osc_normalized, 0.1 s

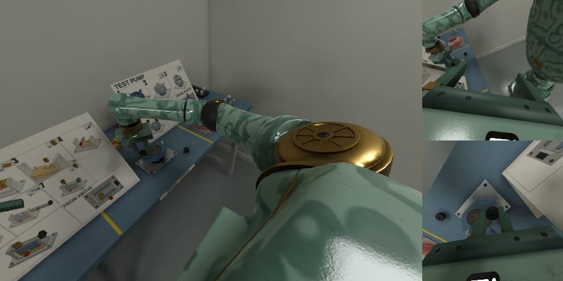R 568 -258 85, 0 0 -100, 53 85 0, 25. L 382 53 278, -29 -84 -46, -81 47 -35, 110. Base. Camera 103 -67 552, 42 -59 -69, -82 -58 0

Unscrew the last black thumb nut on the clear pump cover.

[0.000, 0.000, 0.000, 0.003, 0.001, 0.344, 1.00, 0.000, 0.000, 0.000, 0.000, 0.000, 0.000, -1.00, 0.000, 0.000, 0.000]
